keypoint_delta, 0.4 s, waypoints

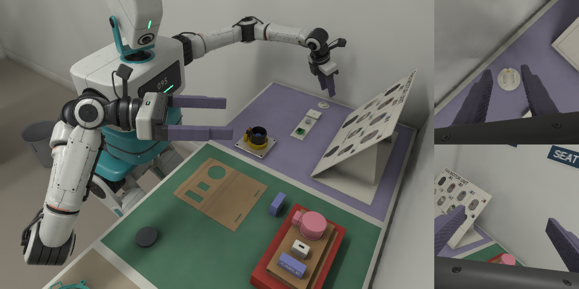R 15 365 482, 100 7 5, 6 -19 -98, 128. L 465 651 1048, 43 89 15, 33 0 -94, 45. Base. Camera 1531, 0 68 74, 100 -1 0

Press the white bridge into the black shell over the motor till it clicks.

R500500500 L500534499500498499501499499 B500500500
